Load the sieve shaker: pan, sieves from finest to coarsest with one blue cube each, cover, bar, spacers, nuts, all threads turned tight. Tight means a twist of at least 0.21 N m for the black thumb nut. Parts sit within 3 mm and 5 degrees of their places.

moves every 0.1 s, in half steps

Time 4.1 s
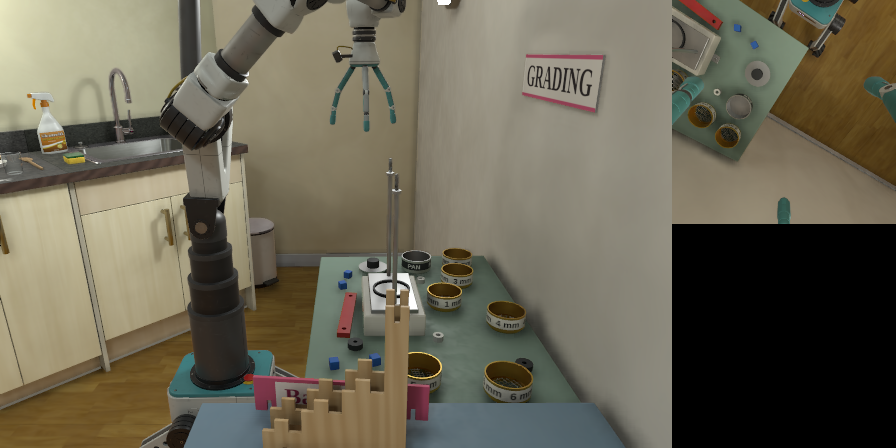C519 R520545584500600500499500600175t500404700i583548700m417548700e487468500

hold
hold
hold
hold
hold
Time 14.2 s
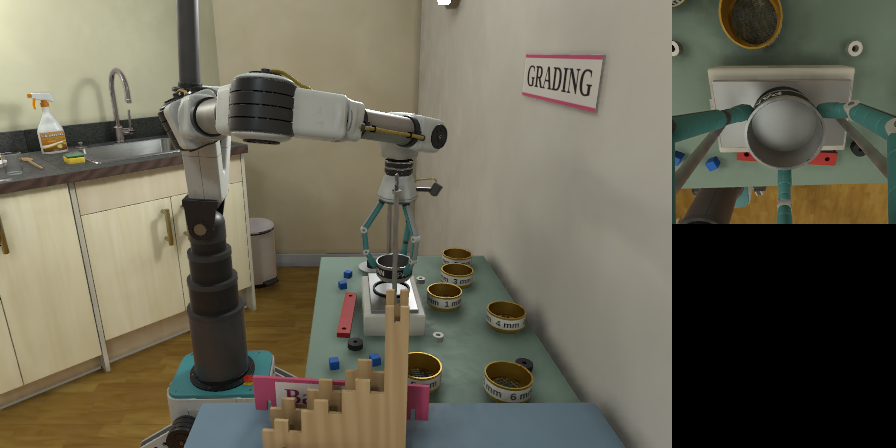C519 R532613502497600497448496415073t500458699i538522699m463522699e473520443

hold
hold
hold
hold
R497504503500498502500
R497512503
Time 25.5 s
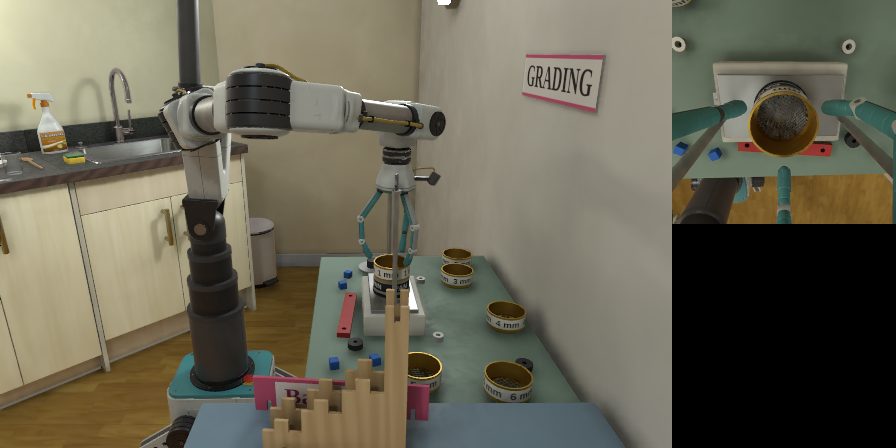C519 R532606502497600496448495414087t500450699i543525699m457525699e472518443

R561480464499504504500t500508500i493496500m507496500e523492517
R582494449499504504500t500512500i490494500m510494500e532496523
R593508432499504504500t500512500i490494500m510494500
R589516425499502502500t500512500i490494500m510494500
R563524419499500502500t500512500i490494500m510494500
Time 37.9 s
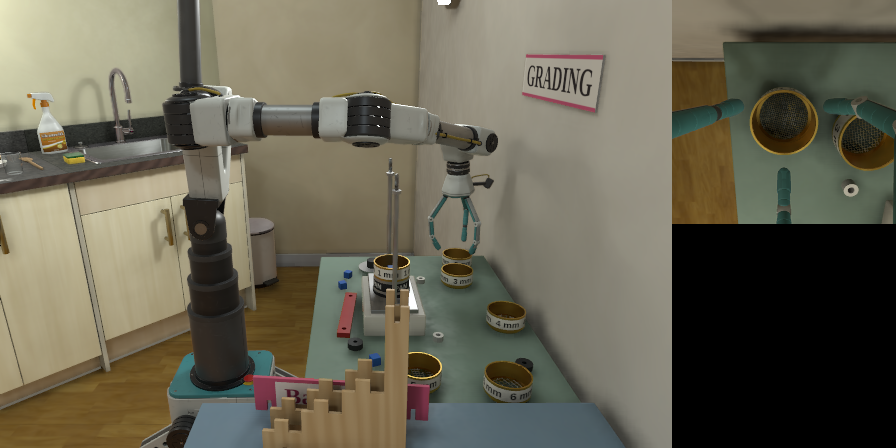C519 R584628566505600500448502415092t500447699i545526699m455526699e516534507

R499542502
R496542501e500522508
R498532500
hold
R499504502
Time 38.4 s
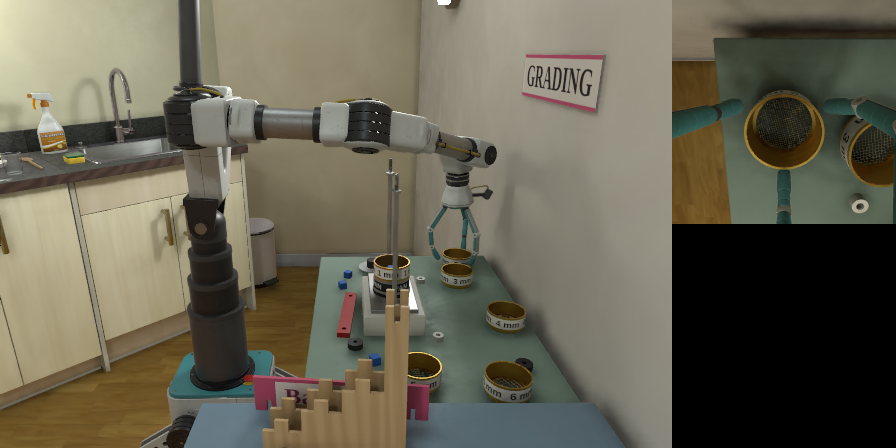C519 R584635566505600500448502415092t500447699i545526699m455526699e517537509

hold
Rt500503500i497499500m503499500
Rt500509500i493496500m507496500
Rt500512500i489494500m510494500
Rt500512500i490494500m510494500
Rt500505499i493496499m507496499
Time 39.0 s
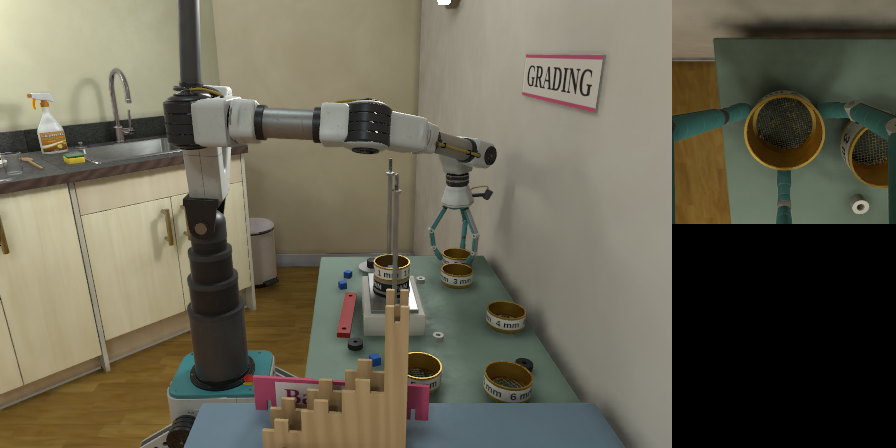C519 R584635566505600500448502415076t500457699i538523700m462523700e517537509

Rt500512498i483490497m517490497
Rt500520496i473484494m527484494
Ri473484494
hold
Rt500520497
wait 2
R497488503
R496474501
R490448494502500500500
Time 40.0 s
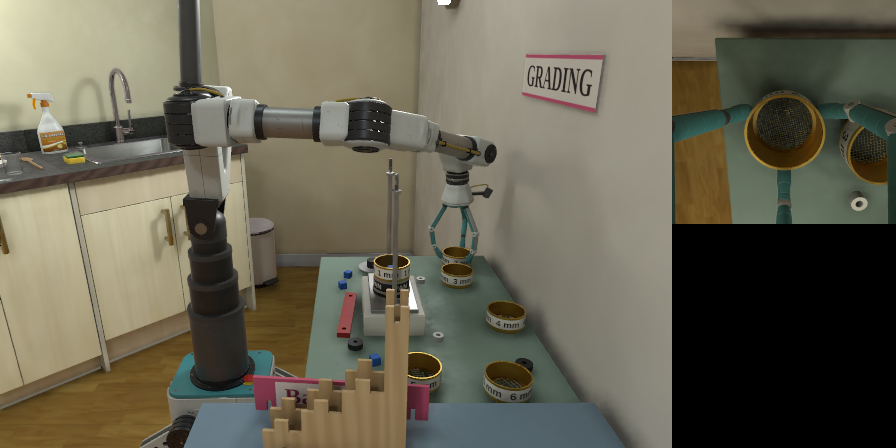C519 R584633566505600500448502415073t500458699i537522699m463522699e517536508

R483426481502498500500
R469410458502496500500
R460406436500492502500
R452414415500492502500
R449424401500492502500
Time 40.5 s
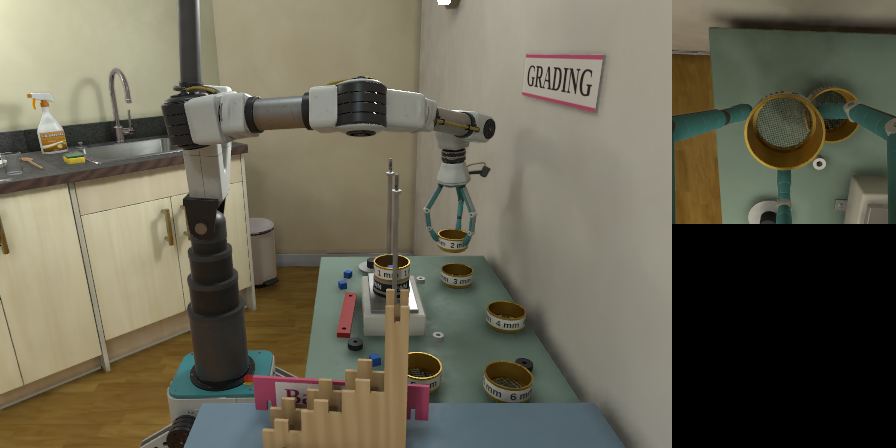C519 R577616555505600501452503413073t500458699i537522699m463522699e513526494

R447436393500492502500i474483494
R444442390
R442448389500494502500e437470396
R440452389
R436454390
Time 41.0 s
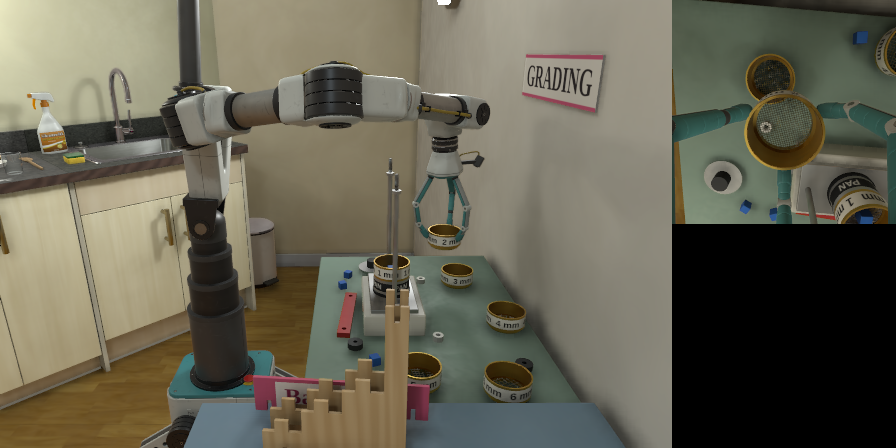C519 R566605531505600502455504411073t500458699i538522699m463522699e500518470

R431456393499498502500
R421460398499500502500
R411466404498502500500
R399474416498506500500
R392482428498510500500
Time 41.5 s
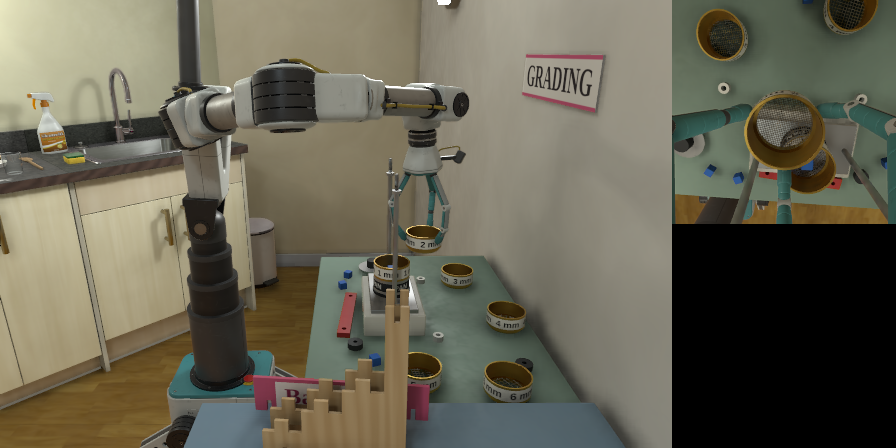C519 R548598510505600501454504411073t500458699i538522699m463522699e481517450

R394492446498512500500e408508434
R404500460498512500500
R428508476
R454512489499506502500
R477510497
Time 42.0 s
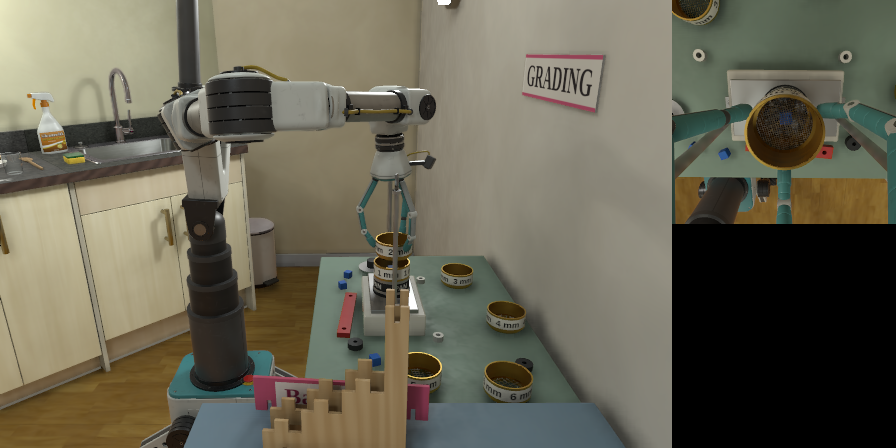C519 R532599502505600500448503415073t500458699i538522699m463522699e466519439

hold
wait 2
Rm526486494
hold
R498498500
R499502502
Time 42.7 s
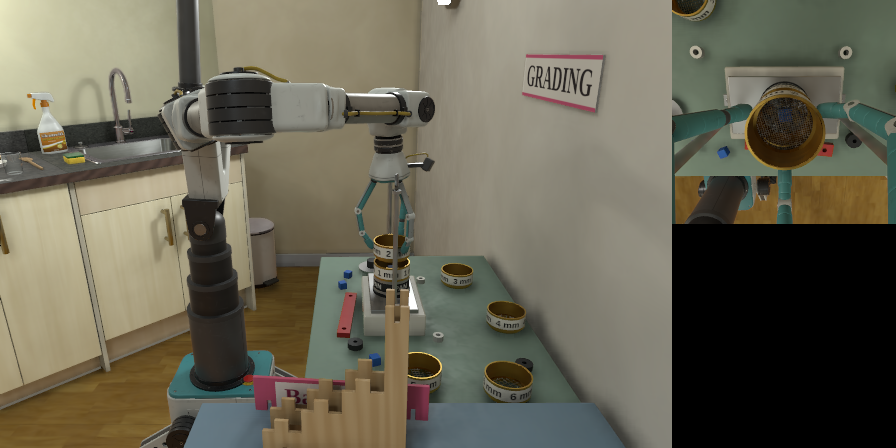C519 R531600502505600500448502415073t500458699i538522699m463522699e466519439

R499506502498500499500
R499510502
R499512502
R499514502
R499514502
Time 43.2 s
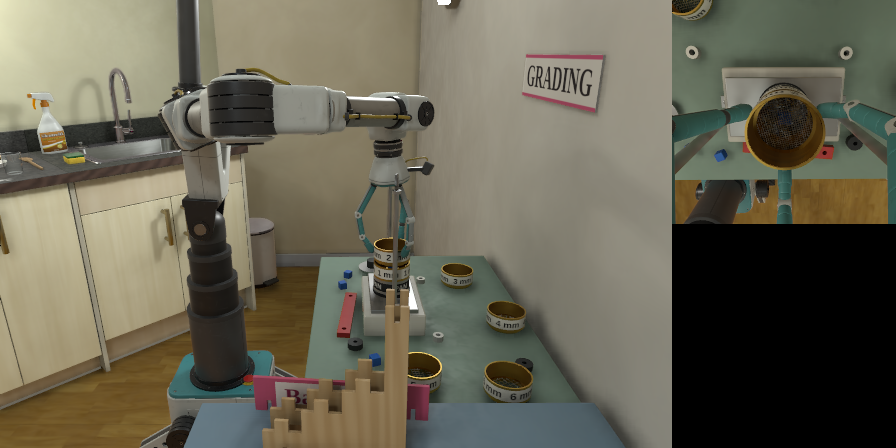C519 R531603502505600499448502415073t500458699i538522699m463522699e466520439

R499510502
R499506502t500510499i486491498m513492498
Rt500499500i500500501m500500501
Ri501500500m499501500
Rt500499500i501501500m499501500
Rt500499500i501501500m499501500
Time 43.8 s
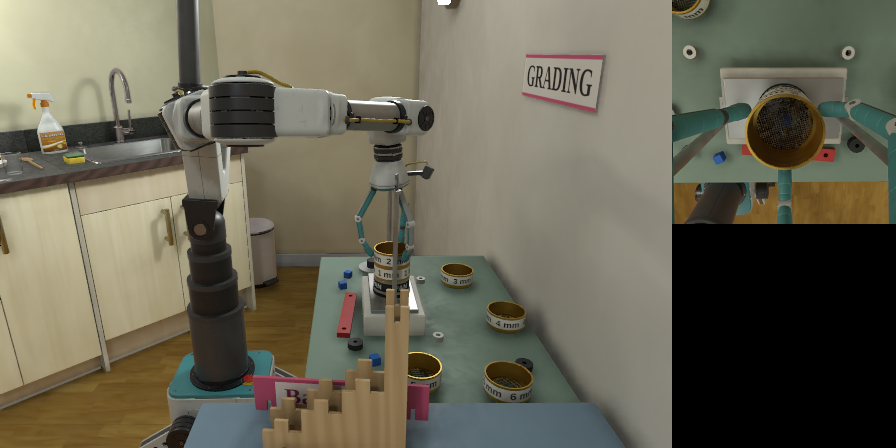C519 R531605502505600499448502415078t500456699i540523700m461524700e467520439

Rt500497500i502501500m498501500
Rt500495500i504502500m496502500
Ri503501500m496501500
Rt500498501
hold
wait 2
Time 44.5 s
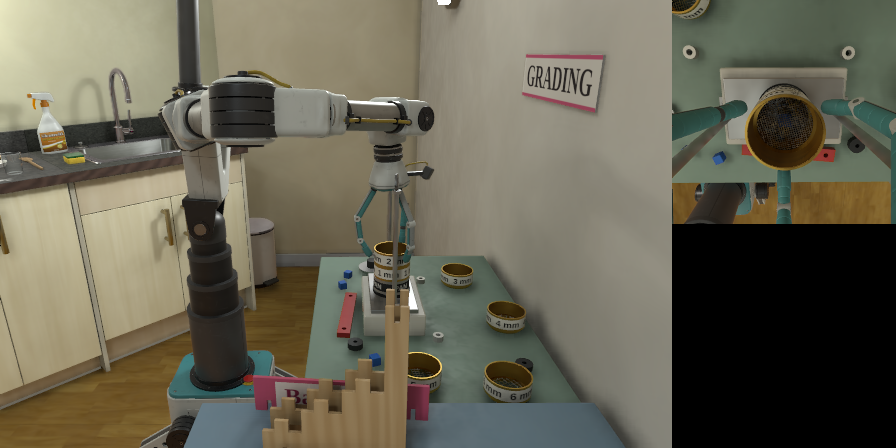C519 R531605502505600499448502415087t500451700i543525700m457525700e467521439

R498486500
R498472500
R500456502
R504446501500502500500
R521452493500512502500
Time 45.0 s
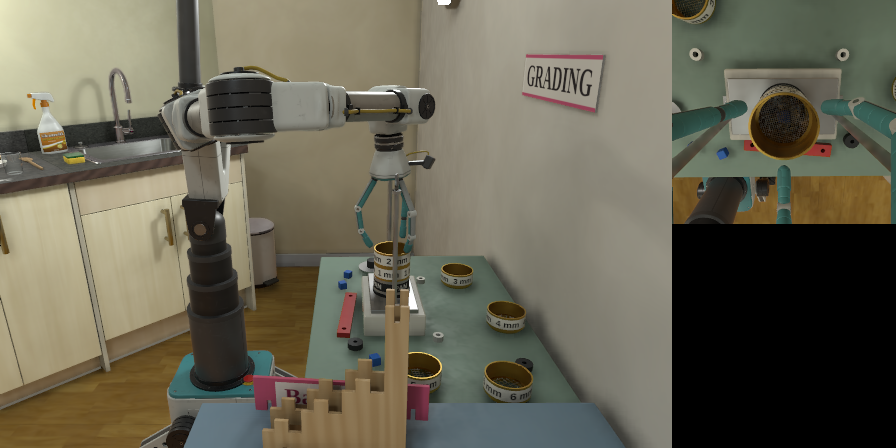C519 R532598502505600499447502415087t500451700i543525700m457525700e466519439

R541462484501522504500t500503500i498499500m502499500
R560478469501534506500t500508500i493496500m507496500e525486517
R570492456502542508500t500512500i490494500m510494500
R568504440502546508500t500512500i489494500m510494500
R559514430501548506500t500512500i489494500m511494500
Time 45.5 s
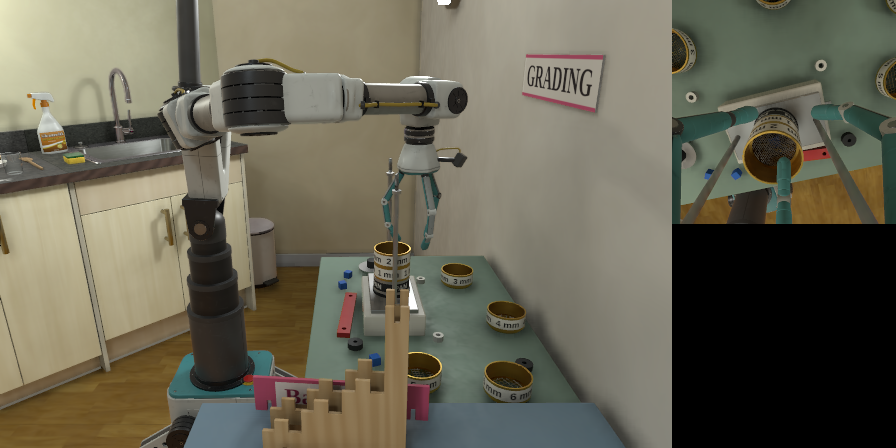C519 R545595493500600500427500432060t500465700i532518700m468519700e471517442

R546524421499548506500t500512500i489494500m511494500
R535534415499548506500t500512500i489494500m511494500
R518542413499548504500t500504499i495497499m505497499
R503552411499550504500t500511497i487492496m513492496
R481560412499550504500t500501500i499499500m501499500
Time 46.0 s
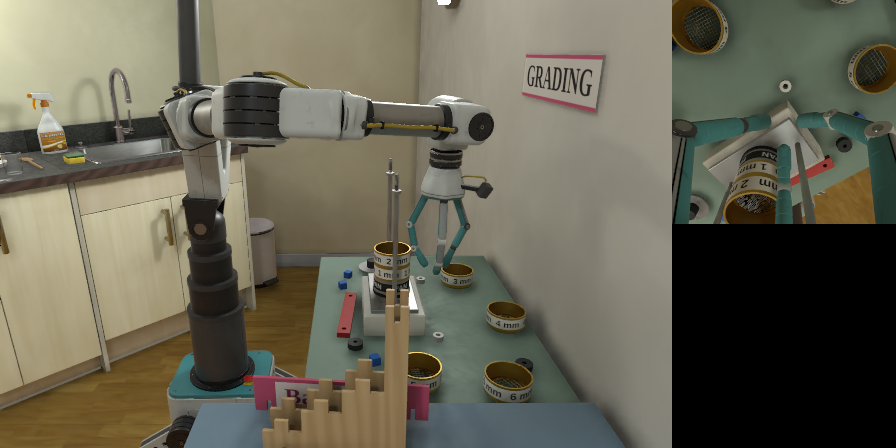C519 R550604475495600501407496462024t500481698i516509698m484509697e471521442

R461566417499550504500t500507499i491495498m508495498
R436570425499548504500t500496502i504503502m496502502
R415574432499546504500i503502501e422530459
R399574440499544504500t500496501
R393570448499540504500
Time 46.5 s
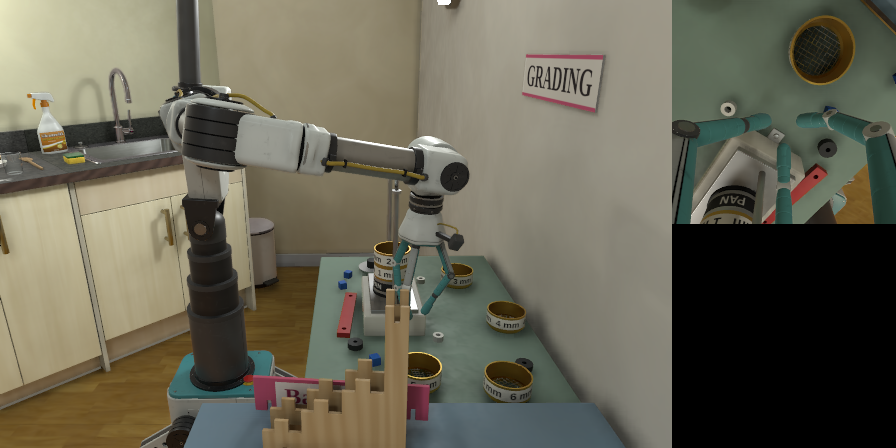C519 R535620459493600503400493496031t500478700i519511699m481510699e458528434

R399562459499536502500
R410552468499530502500
R433538479499522502500
R454524489500514502500
R474512494
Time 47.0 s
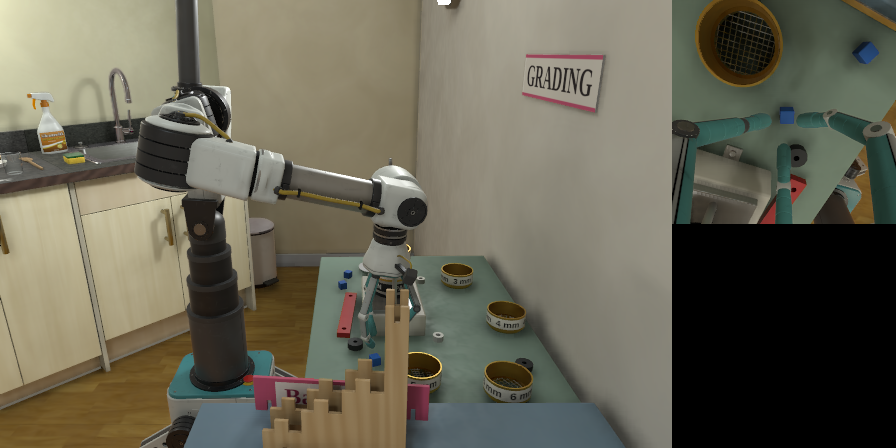C519 R519630453492600504401491514031t500478700i519511699m481511699e442533429

hold
hold
R499496502
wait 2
R499504502
R499514502498502500500
R499530502
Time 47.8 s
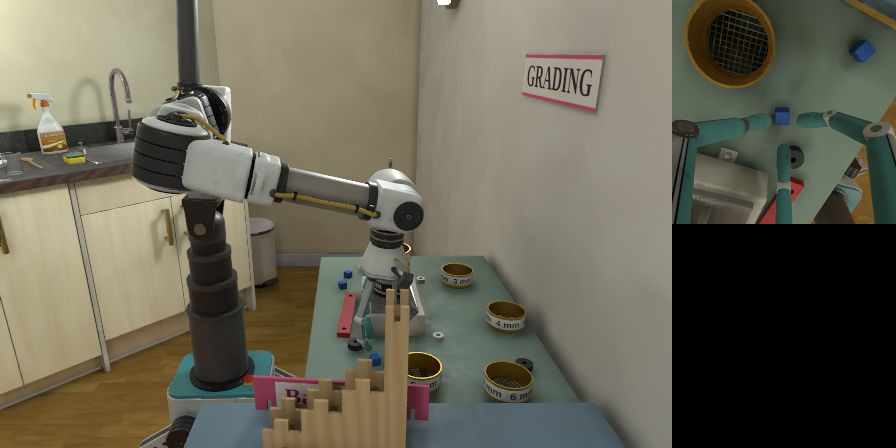C519 R519631453491600504402491515031t500478700i519511699m481511699e441534429

R499542504
R499540502
R497530503
R496516501
hold
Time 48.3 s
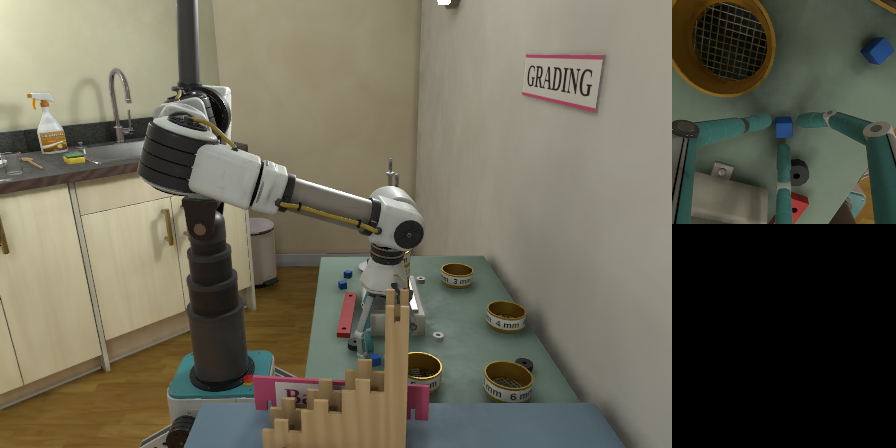C519 R519638453491600504402491516031t500478700i519511699m481511699e444535429

R499500502
Rt500503500i498499500m502499500
Rt500509500i493496500m507496500
Rt500502499i497498499m503499499
Rt500506498i492495497m509495497
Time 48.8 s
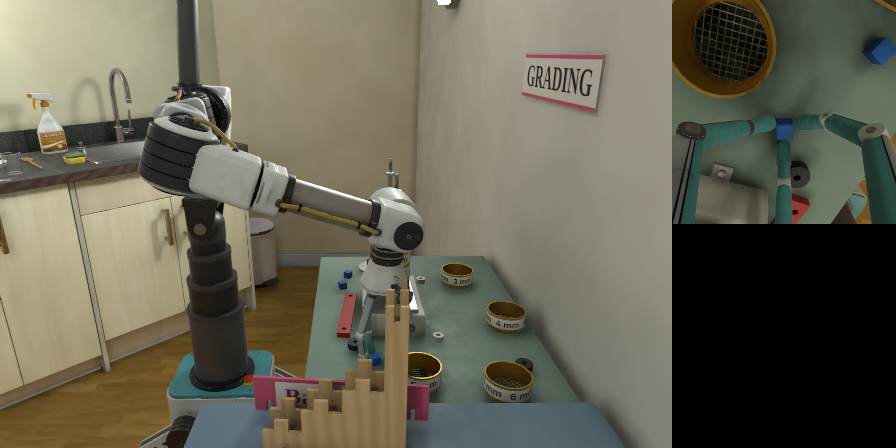C519 R519639453491600504402491516021t500484699i515509699m486508699e444535429

Rt500508497i490494496m510494496
hold
Rm507496498
Ri491494497
hold
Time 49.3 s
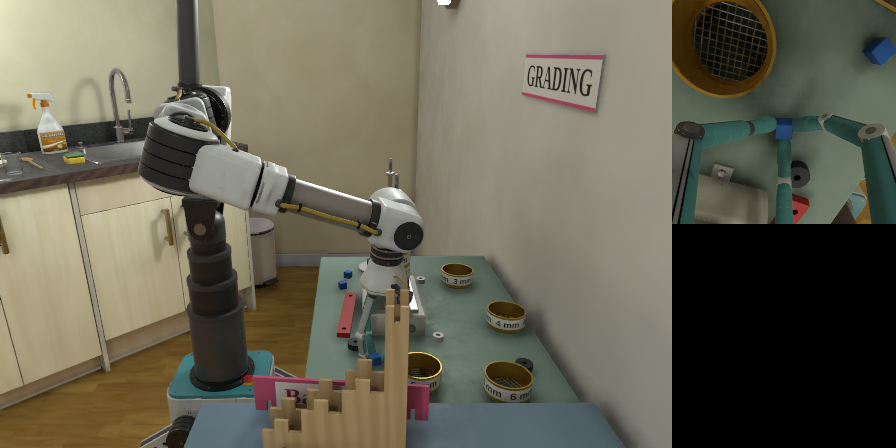C519 R519639453491600504402491516017t500485698i513508698m488507698e444535429

hold
R499486502
R500476502
R512460507500496500500
R530450513500492500500
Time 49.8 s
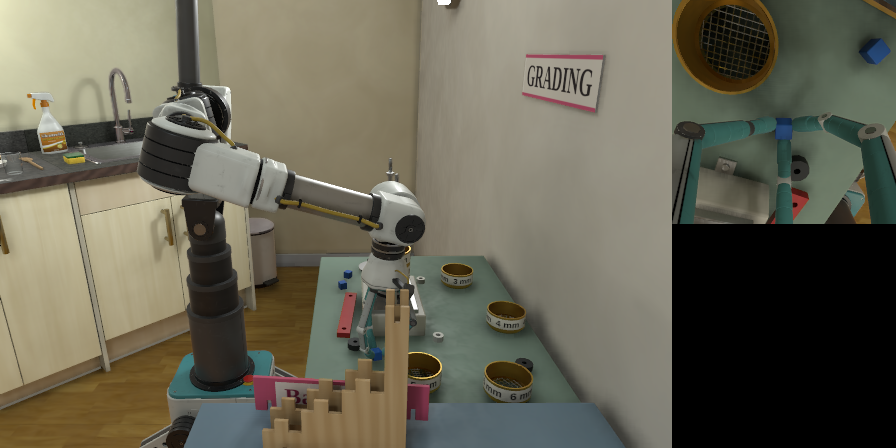C519 R520635454491600504402491515017t500485698i513508698m488507698e443534429

R558436525498484500500e555478515
R580430534498478500500e578468524
R593424543498472500500i492493497m508496497e592464533
R597420550498468500500e596462540
R591414560498464500500
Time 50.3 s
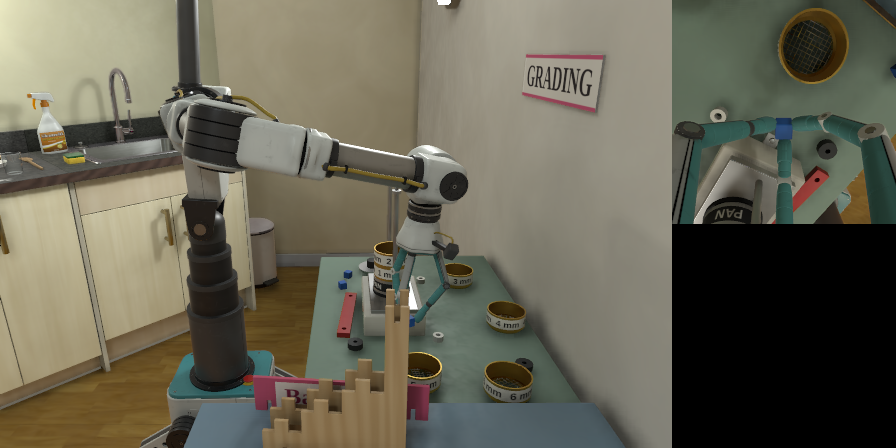C519 R537620461490600501401490497017t500485698i513508698m489507698e459528434

R582412566500462500500
R562412576500458500500
R542416578500456500500
R517422578500454498500
R498430577500452498500
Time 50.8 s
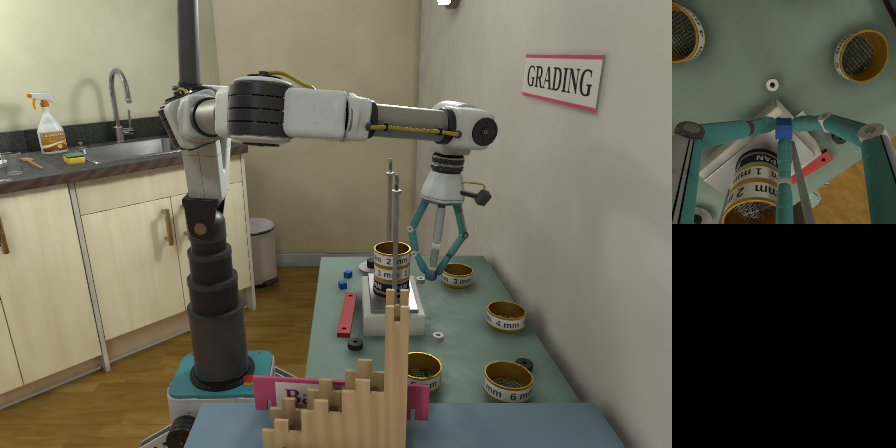C519 R548603476490600498406490466017t500485698i513508698m489507698e473521443

R483440574500452500500
R474448572500452500500
R465458568502454500500m507495498e501480506
R458468566502454500500
R450480564502454501500
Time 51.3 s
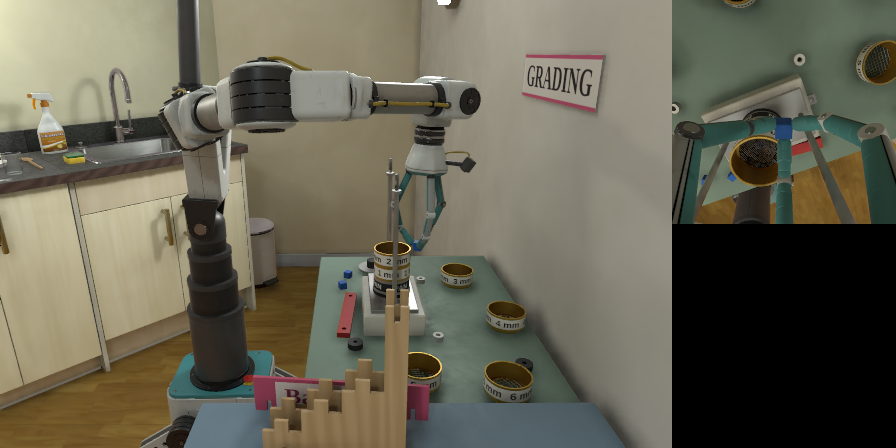C519 R542594490492600495424491436017t500485698i513508698m489507698e474516445

R447488562500452502500
R446500558500454502500
R449508554500460500500
R460514541502470500500
R474516527502480500500
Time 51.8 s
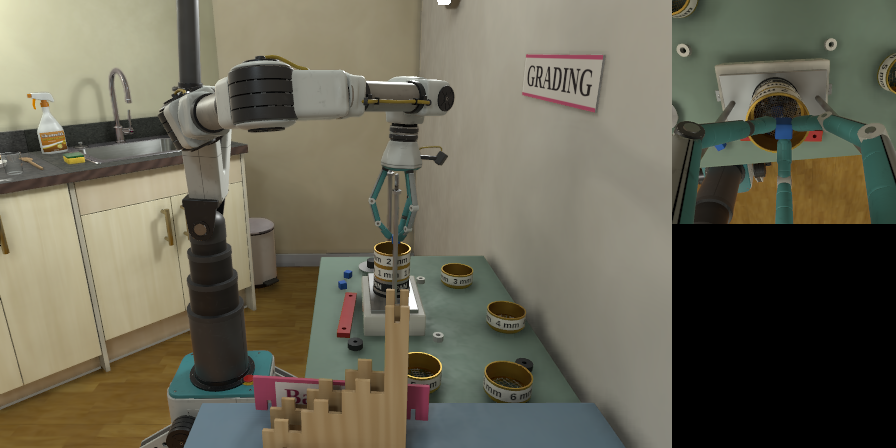C519 R533595501494600493446491416017t500485698i513508698m489507698e473515444

R485512514
hold
hold
hold
R497502503498502509500
R497510503496504515500
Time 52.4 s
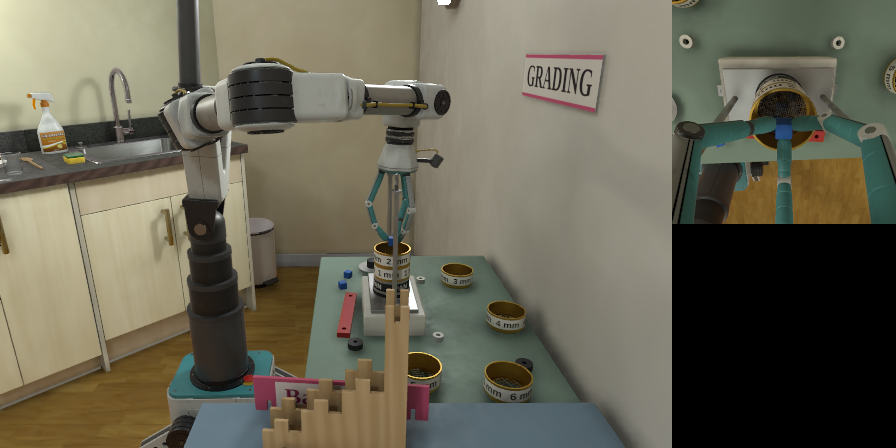C519 R531597502493600494448491415017t500485698i513508698m489507698e474516444

R497520503496504515500
R497530503496504509500
R496532501
R496532501
R499524502
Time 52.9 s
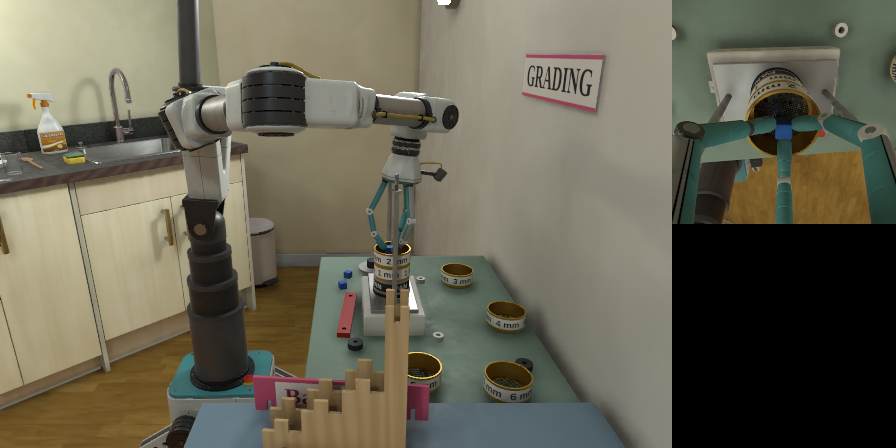C519 R530603502486599491447485417017t500485698i513508698m489507698e478518447

R499516502t500505499i494495498m505496498
Rt500502499i498498499m502499499
Rt500499500i501500500m499500500
Rt500499500i501501500m499501500
Rt500498500i501501500m498501500
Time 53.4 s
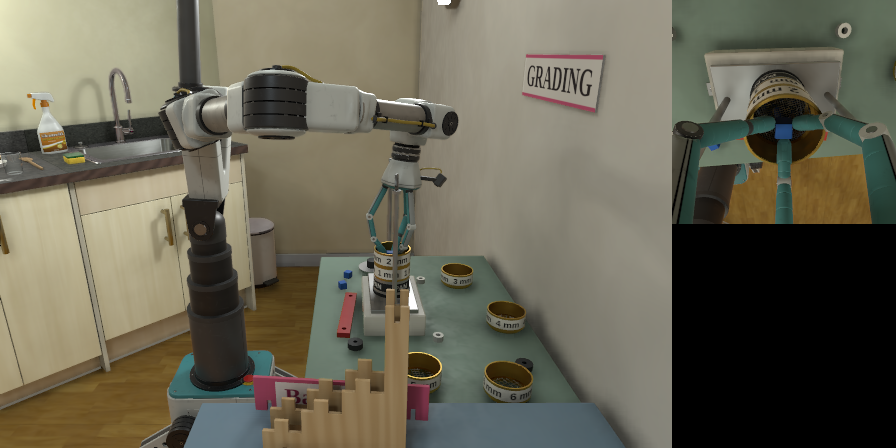C519 R531605502486599491447485417020t500483699i515508699m487508698e478519447

Ri501501500
R499496502
R499490502m498501500e498494500
R499486502t500499501i501501501m497502501e495492497
Rt500498501i502501501
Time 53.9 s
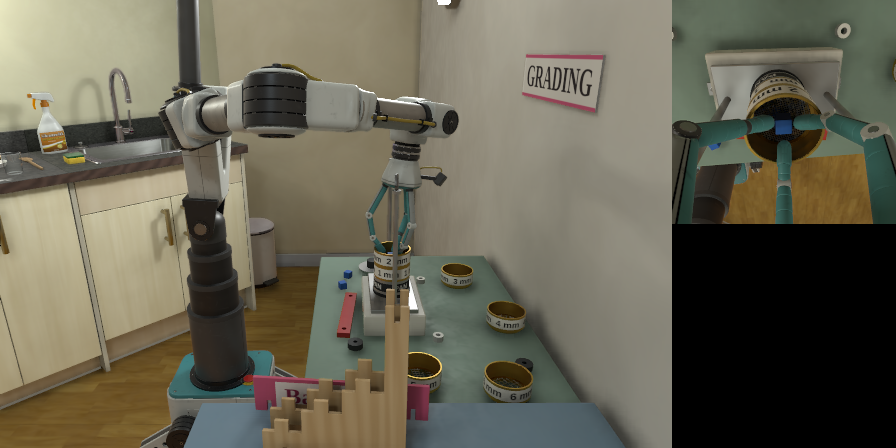C519 R531604502486599491447485417024t500481699i516509699m485509699e478518447

R497492503m498501501
hold
Rm499500500
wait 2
R498488500
R498476500
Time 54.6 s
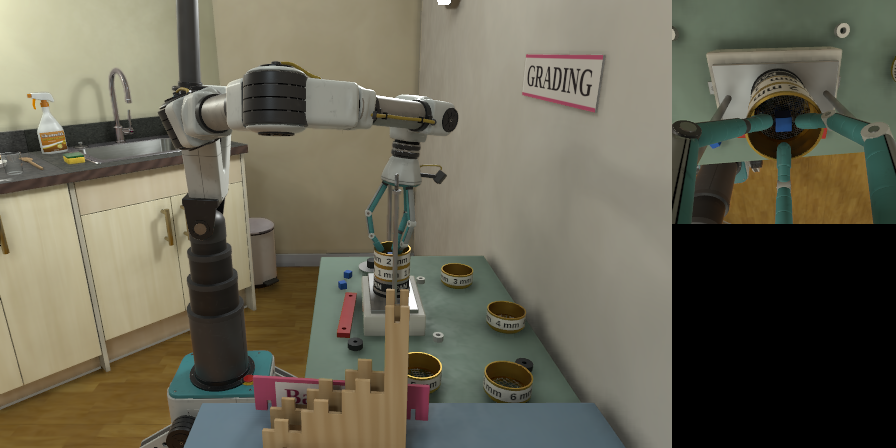C519 R530603502486599491447485417028t500480700i517510700m483510699e478517447

R499460502
R503450503
R520454507502504500500
R542466512501508498500
R569488522501514496500
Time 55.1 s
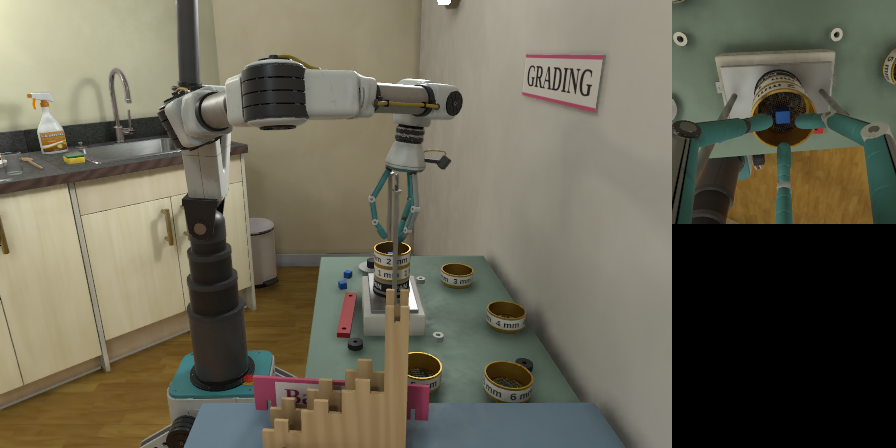C519 R534595503486599492445486417028t500480700i517510700m483510699e479515448

R589506536501520494500t500497500i503501500m498501500e557496550
R597526552502524491500t500494500i505503500m495503500e566500560
R596540565502526491500t500498500i502501500m498501500
R588554575502526489500t500495500i505503500m495503500
R581564579502526489500t500498500i502501500m498501500
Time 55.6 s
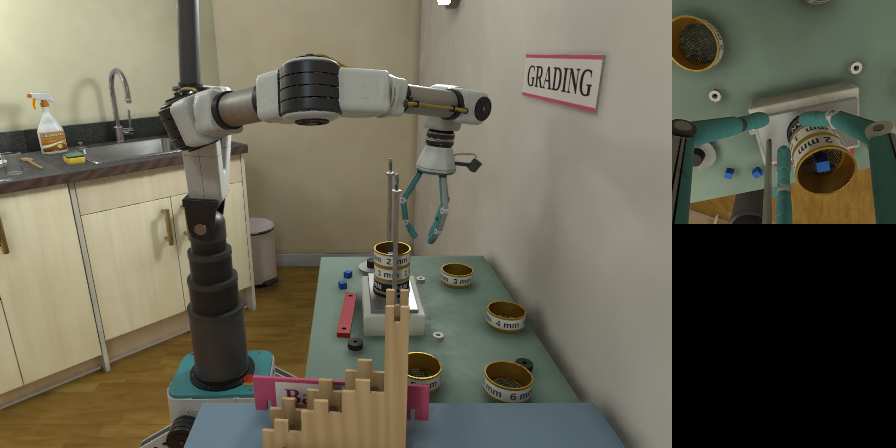C519 R553601513489599495432489428037t500475700i521512700m479512700e492515461

R575570580501528487500t500492500i507504500m493504500
R571574581503528489500t500498500i502501500m498501500
R569576582503528489500t500494500i506503500m494503500
R565576579503526489500t500491500i508505500m492505500
R559568572502522489500t500485500i513507500m487508500
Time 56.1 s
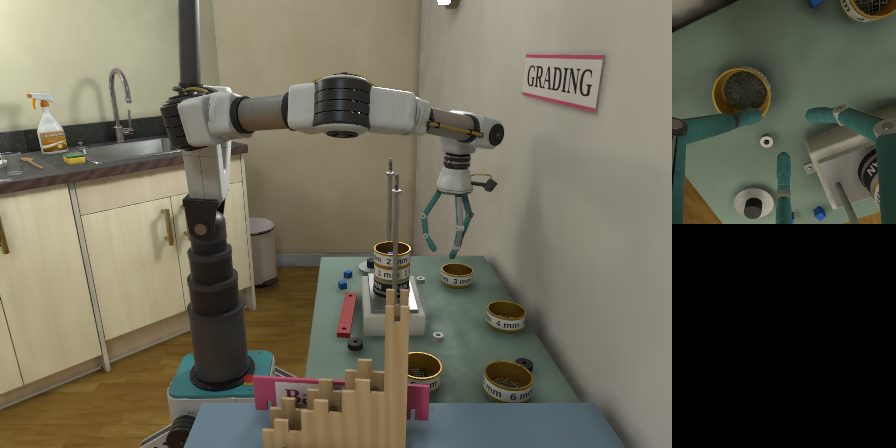C519 R570617530495600499418495443056t500465700i530517700m470517700e505524477

R548558560502520491500t500484500i515509500m485509500
R536542545502514493500t500487500i512507500m488507500
R524528531503510495500
hold
hold
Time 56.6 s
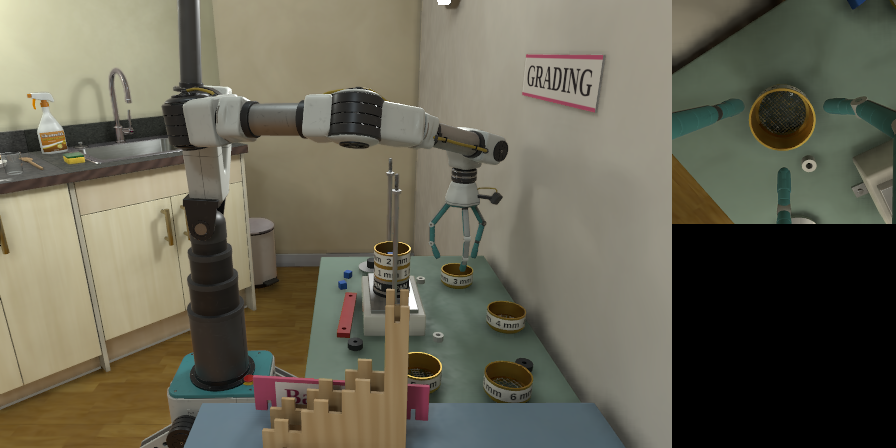C519 R578626540499600500413499452093t500447700i546526700m455526700e510530486

hold
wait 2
R499498502
R499502502
R497510503498502499500
R497524503
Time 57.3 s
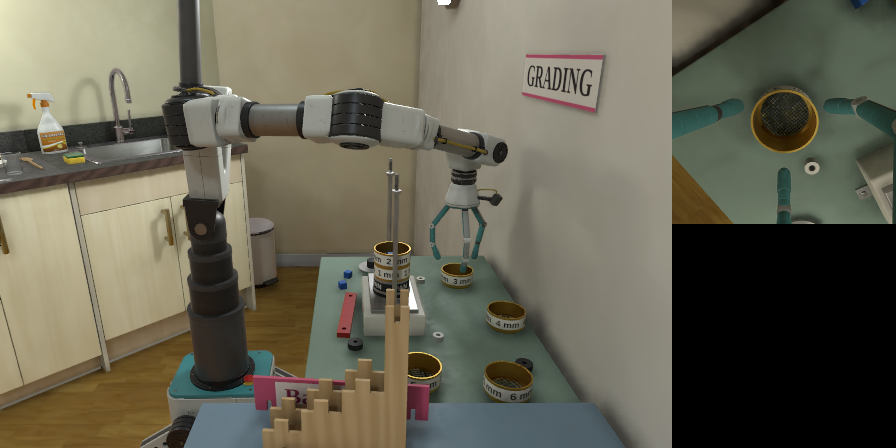C519 R578628540500600500412500452093t500447700i546526700m454526700e510530486

R497538503
R497542503
R499536502
R499524502
hold
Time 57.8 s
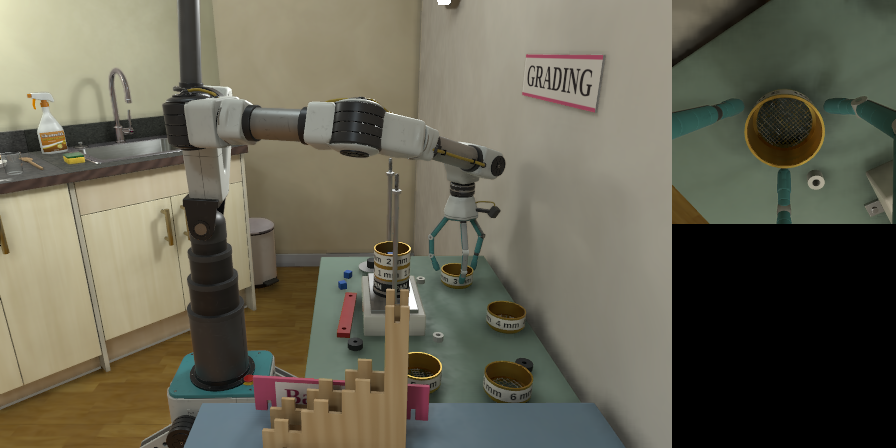C519 R578635540500600499412500452093t500447700i546526700m454526700e511534487

R498502500
hold
Rt500505500i495497500m505497500
Rt500511500i490495500m510494500
Rt500512500i490494500m510494500
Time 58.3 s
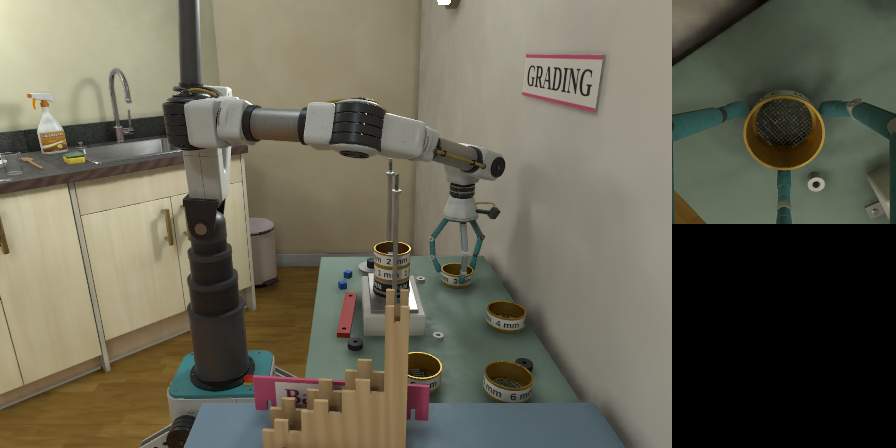C519 R578636540500600500412500452078t500455700i539523700m461523700e511535487

Rt500501500i498499500m502499500
Rt500506499i492495499m509495499
Rt500514497i481489496m519489496
Rt500522495i473484493m527484493
Rt500521496
Ri474485494
Rt500519497m526483494
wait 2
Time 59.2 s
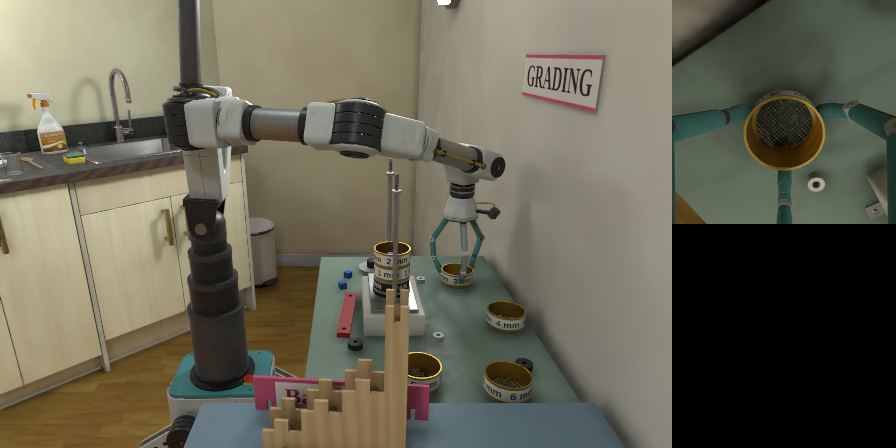C519 R578636540500600500412500452073t500458699i537522699m463522699e511535487

R499484502
R496470499500498500500
R487448489500494500500
R475430473500488500500
R460412452500480500500e466446436
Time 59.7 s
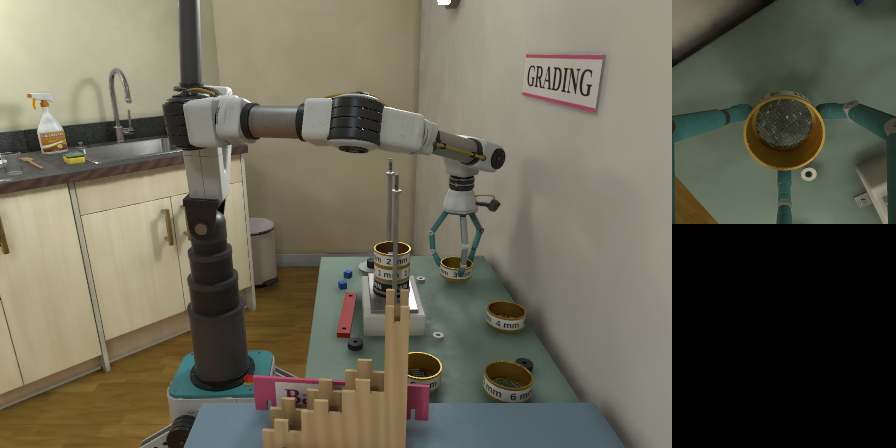C519 R576629538500600499413500450073t500458699i537522699m463522699e509531484

R449398436500472500500
R441392426500468500500
R438390424500468500500
R436390425500468502500
R435392427500468502500
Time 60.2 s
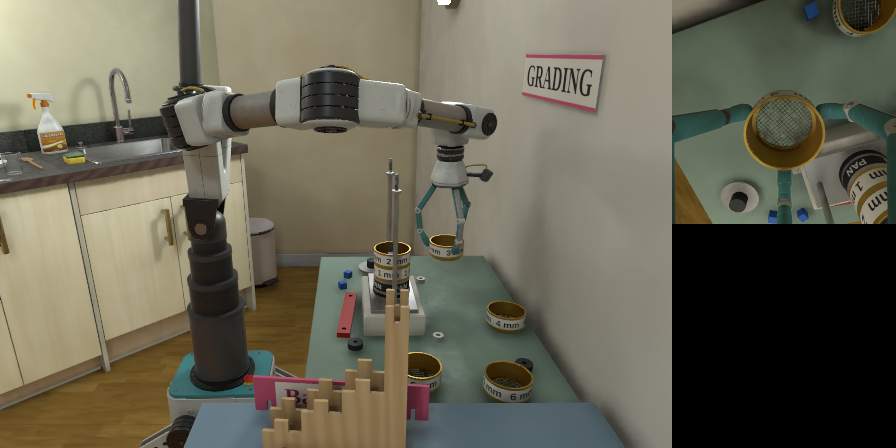C519 R565608523501600500426501432073t500458699i537522699m463522699e497519466

R427396429500470502500
R417406432500472500500
R402428435498474500500e414484424
R389454443498478500500e410494427
R385480452499482502500e412504433
